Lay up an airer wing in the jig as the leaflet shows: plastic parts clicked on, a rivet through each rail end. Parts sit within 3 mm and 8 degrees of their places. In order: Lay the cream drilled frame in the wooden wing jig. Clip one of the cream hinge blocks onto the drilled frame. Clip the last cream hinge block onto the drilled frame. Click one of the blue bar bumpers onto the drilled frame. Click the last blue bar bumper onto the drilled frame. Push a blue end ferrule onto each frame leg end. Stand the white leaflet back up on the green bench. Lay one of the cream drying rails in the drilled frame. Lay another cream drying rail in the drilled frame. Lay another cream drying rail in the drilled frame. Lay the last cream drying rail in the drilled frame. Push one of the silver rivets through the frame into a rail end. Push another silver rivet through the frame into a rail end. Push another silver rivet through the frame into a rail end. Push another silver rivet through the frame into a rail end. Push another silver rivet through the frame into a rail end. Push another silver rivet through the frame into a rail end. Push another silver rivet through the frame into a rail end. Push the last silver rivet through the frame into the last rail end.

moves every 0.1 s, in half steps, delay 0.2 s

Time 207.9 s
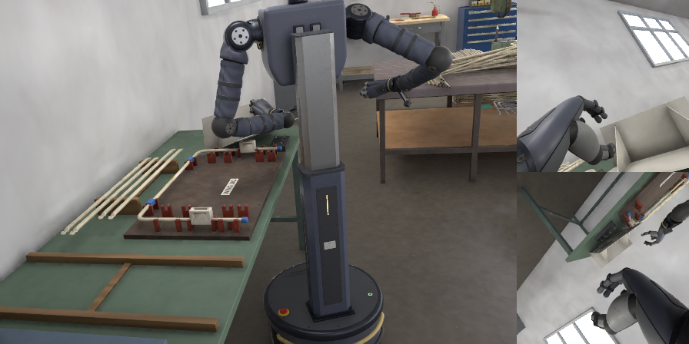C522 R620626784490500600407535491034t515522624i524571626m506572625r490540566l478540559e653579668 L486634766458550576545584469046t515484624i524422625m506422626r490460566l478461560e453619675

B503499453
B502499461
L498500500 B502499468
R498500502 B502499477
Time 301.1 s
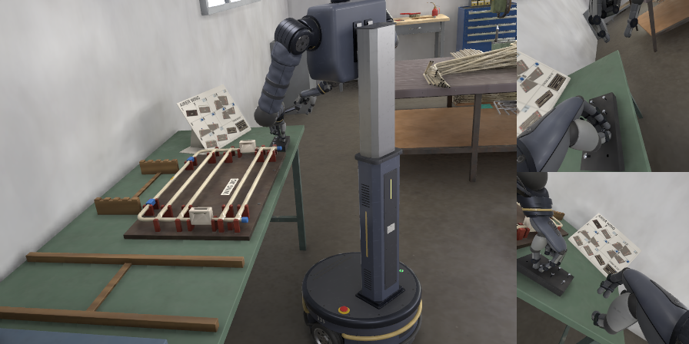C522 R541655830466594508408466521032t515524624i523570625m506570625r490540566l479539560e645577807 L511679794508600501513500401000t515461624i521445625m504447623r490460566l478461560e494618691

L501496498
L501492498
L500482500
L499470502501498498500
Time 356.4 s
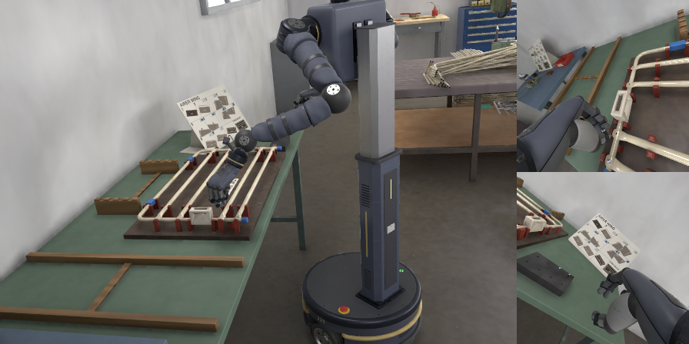C522 R541655829467594508408466521032t515524624i523570625m506570625r490540566l479539560e645577807 L450662591496600508585500552000t515461624i521446625m504448624r490460566l478461559e549587603

hold
L500500500
hold
L499500502
L494504505
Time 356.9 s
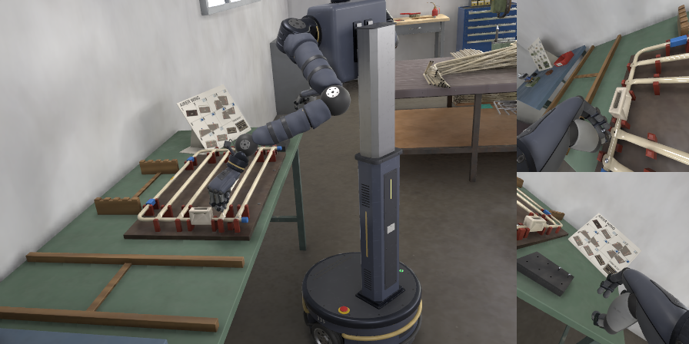C522 R541655830466594508408466521032t515524624i523570625m506570625r490540566l479539560e645577807 L450664591496600507585500552000t515461624i521446625m504448624r490460566l478461559e549589604

L487510510
L490512507
L496514502
L500514500
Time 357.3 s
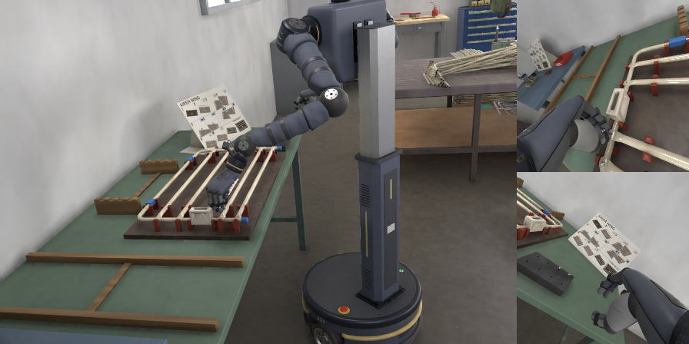C522 R541655830466594508408466521032t515524624i523570625m506570625r490540566l479539560e645577807 L448665592496600507585500552000t515461624i521446625m504448624r490460566l478461559e548591604

L502512501
L502510501
L500508500
L498508499
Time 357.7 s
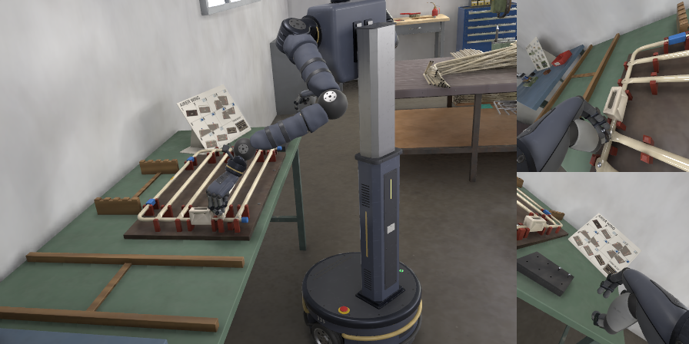C522 R541655830466594508408466521032t515524624i523570625m506570625r490540566l479539560e645577807 L448668592496600507585500552000t515461624i521446625m504448624r490460566l478461559e547593605

L498506499
L500504500
hold
hold
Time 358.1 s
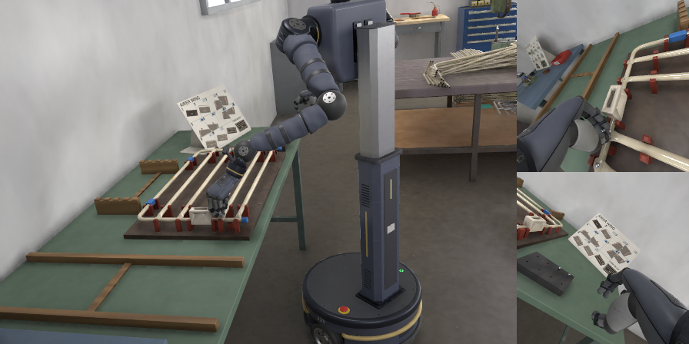C522 R541655830467594508408466521032t515524624i523570625m506570625r490540566l479539560e645577807 L448670592496600507585500552000t515461624i521446625m504448624r490460566l478461559e546593606

hold
L500504500
L503508500
hold
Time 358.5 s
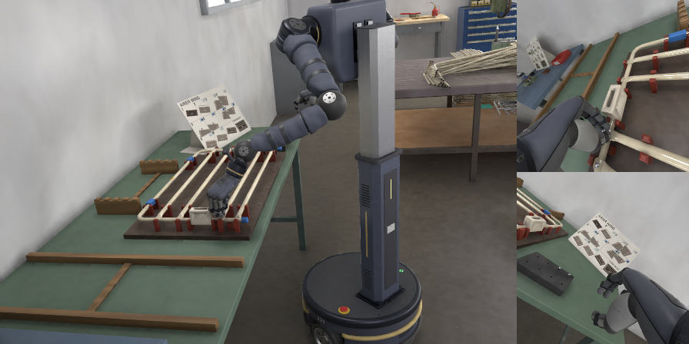C522 R541655830466594508408466521032t515524624i523570625m506570625r490540566l479539560e645577807 L448670592496600507585500552000t515461624i521446625m504448624r490460566l478461559e546593606

hold
hold
L500498500t500506500i503494500m502491501
L500496500t500508500i503492500m502490501
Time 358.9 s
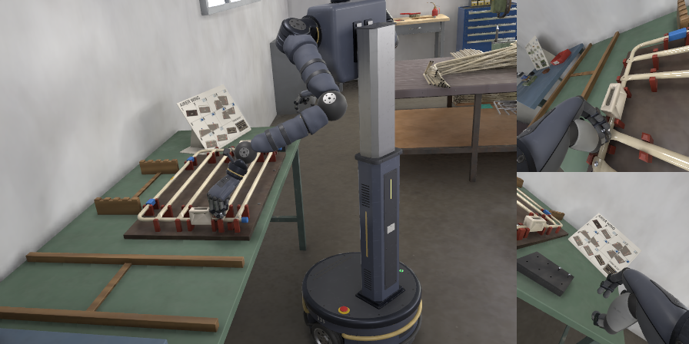C522 R541655830466594508408466521032t515524624i523570625m506570625r490540566l479539560e645577807 L448671592496600507585500552000t515461624i521446625m504448624r490460566l478461559e546594606

L500494500
hold
L500498500
hold
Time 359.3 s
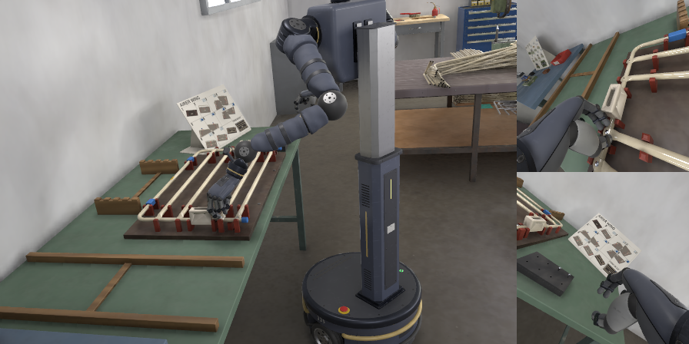C522 R541655830466594508408466521032t515524624i523570625m506570625r490540566l479539560e645577807 L448670592496600507585500552015t515468624i524439625m506438625r490460566l478461559e547594606

L498498499
Li500499500
Lt500498500i500501500m500502500
L500494500t500495499i500502500
L500484500t501487496i499505498m500505498r500499498l501500498
L500460500t502480493i498509497m499508496r500500497
L501442508500502500500t501485495i499507498m499507497l501499497
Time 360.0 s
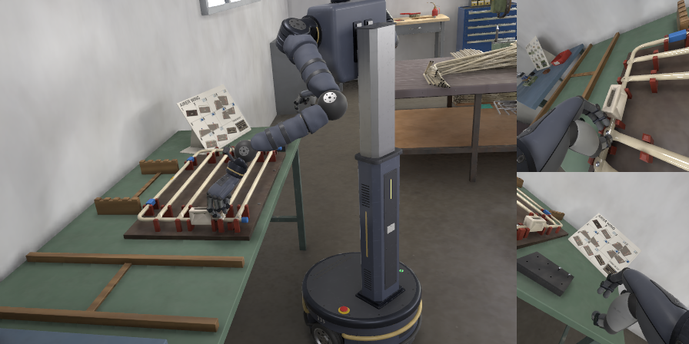C522 R541655830466594508408466521032t515524624i523570625m506570625r490540566l479539560e645577807 L448669592496600507585500552013t515467624i524439625m506439625r490460566l478461559e547593606

L502446547502510501500t499508503i501496502m500497502r500500502l500500502
L504462588500520500500t499513505r500500502l500500502
L503480615500526500500t499512504m501495503
L503494625501528498500r500500501l500500501e501512508
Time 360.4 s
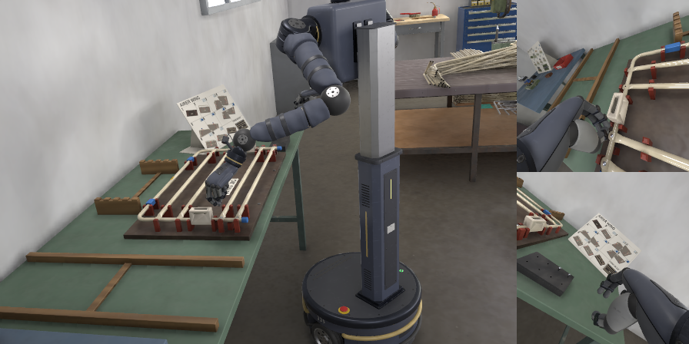C522 R541655830466594508408466521032t515524624i523570625m506570625r490540566l479539560e645577807 L448659596495600507587500550000t516455621i523444624m506445622r490460563l479460557e549589604

L502500630501530498500e494516508
L502500630500530500500e489522512
L503498628500530500500e484528515
L505498629503530500500e478532516
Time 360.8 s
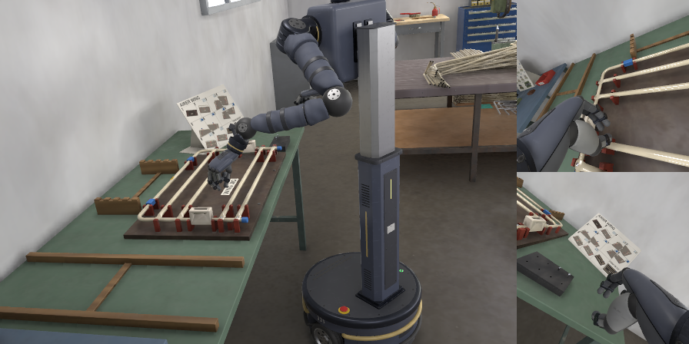C522 R541655830467594508408466521032t515524624i523570625m506570625r490540566l479539560e645577807 L449657622497600508595500531011t515466624i524440625m507440625r490460566l479461560e550592606

L505498629503530500500e470534517
L505498629500530500500e463536519
L506498628500530500500
L507500626501530498500
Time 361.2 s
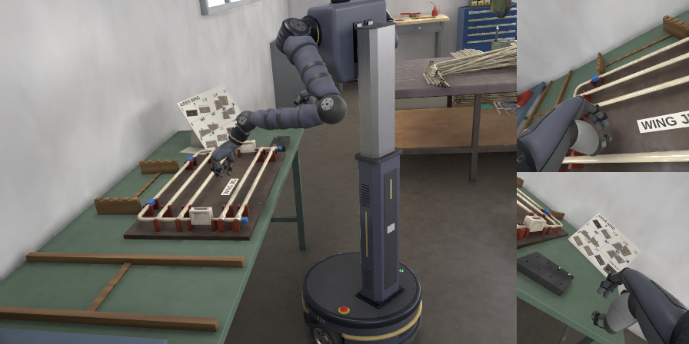C522 R541655830466594508408466521032t515524624i523570625m506570625r490540566l479539560e645577807 L450656650499600509600500510012t515467624i524440625m507440625r490460566l479461560e546599610

L511500628501530498500
L513500628500532500500
L516500628500532500500
L520500626501532498500
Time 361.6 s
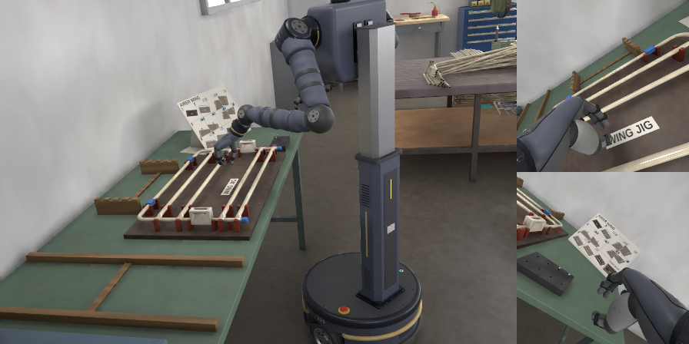C522 R541655830467594508408466521032t515524624i523570625m506570625r490540566l479539560e645577807 L452656677501600508599500487012t515467624i524440625m507440625r490460566l479461560e536607616

L523500625503532500500
L529502625502532501500
L531502624500534500500
L534502624501534498500
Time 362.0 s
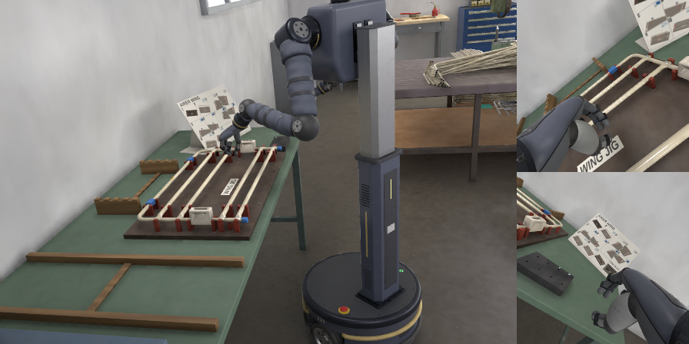C522 R541655830467594508408466521032t515524624i523570625m506570625r490540566l479539560e645577807 L456656704503600508593500464012t515467624i524440625m507440625r490460566l479461560e525616627

L538502622501534498500
L544502621501536498500
L548502619500536500500
L552504617502536501500
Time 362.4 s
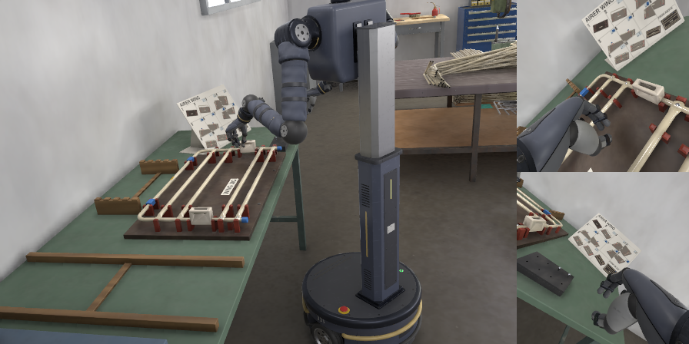C522 R541655830467594508408466521032t515524624i523570625m506570625r490540566l479539560e645577807 L464657731505600507582500442012t515467624i524440625m507440625r490460566l479461560e516623642

L557504616503536500500
L561506614501536498500
L563506613501536498500e456494577
L564506611503536500500e445486576
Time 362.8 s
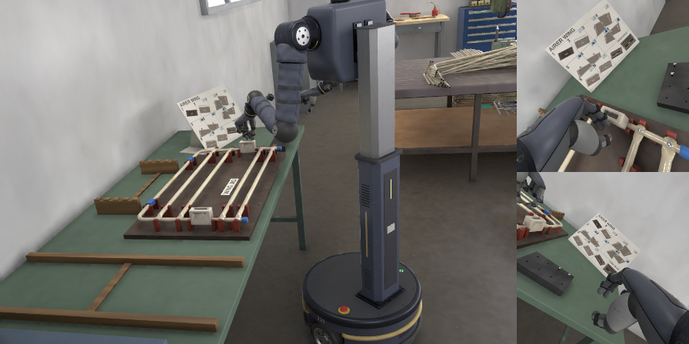C522 R541655830467594508408466521032t515524624i523570625m506570625r490540566l479539560e645577807 L475658756506600505563500423012t515467624i524440625m507440625r490460566l479461560e510626659

L561506609503536500500e440480583
L565506609501536498500e441472591
L564508611501536498500e444462598
L560514606501534498500e468460599
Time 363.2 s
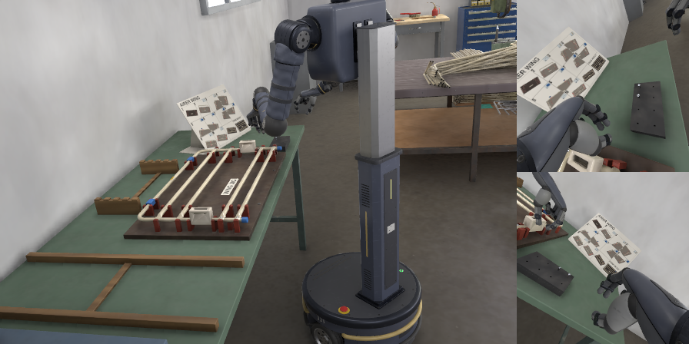C522 R541655830467594508408466521032t515524624i523570625m506570625r490540566l479539560e645577807 L488659780508600503540500408012t515467624i524440625m507440625r490460566l479461560e500623677

L547536581501526498500
L535554554501518498500
L518554526501510498500
L504536508
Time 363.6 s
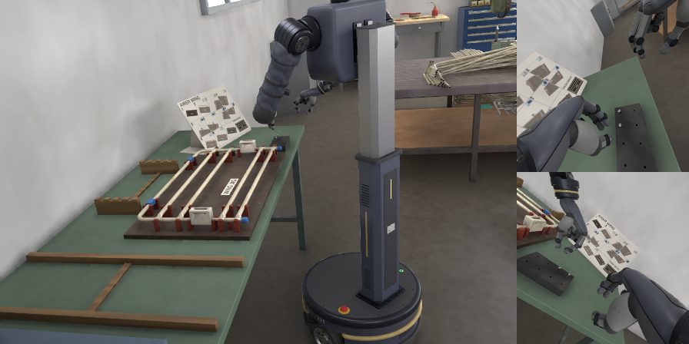C522 R541655830467594508408466521032t515524624i523570625m506570625r490540566l479539560e645577807 L501665803508600500516499401012t515467624i524440625m507440625r490460566l479461560e494616699

L500520497
L501508498
hold
hold
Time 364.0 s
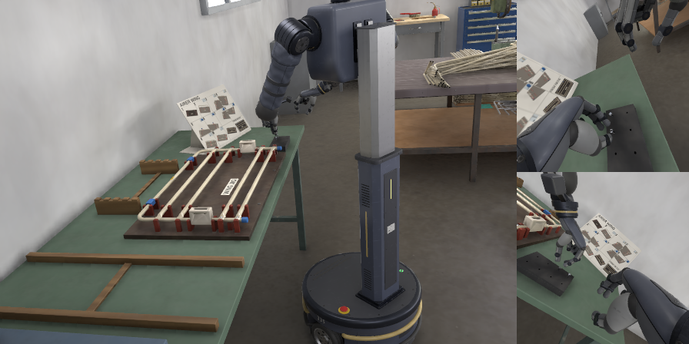C522 R541655830467594508408466521032t515524624i523570625m506570625r490540566l479539560e645577807 L503672805509600500513499401012t515467625i524440625m507440625r490460566l479461560e495615701

L502508501
L503518502
L505526504
L503528502
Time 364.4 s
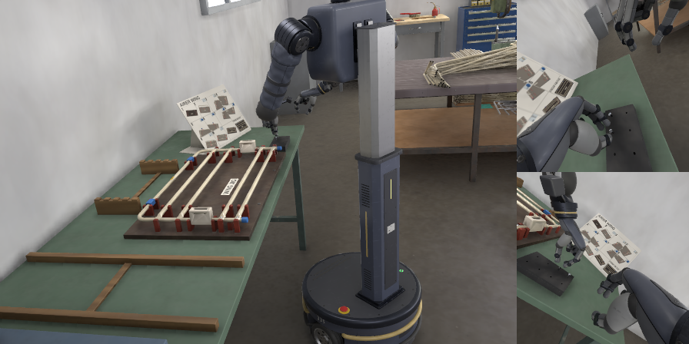C522 R541655830466594508408466521032t515524624i523570625m506570625r490540566l479539560e645577807 L503673805509600501513500401012t515467625i524440625m507440625r490460566l479461560e496616701

L502522501
L503514500
L501508498
hold
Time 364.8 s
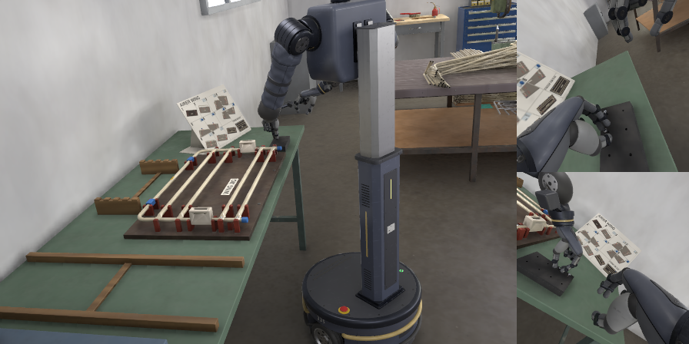C522 R541655830466594508408466521032t515524624i523570625m506570625r490540566l479539560e645577807 L504678806509600501513500401012t515467625i524440625m507440625r490460566l479461560e498616702

hold
Lt500496500i499502500m499503500
hold
Lt500496500i499502500m499503499
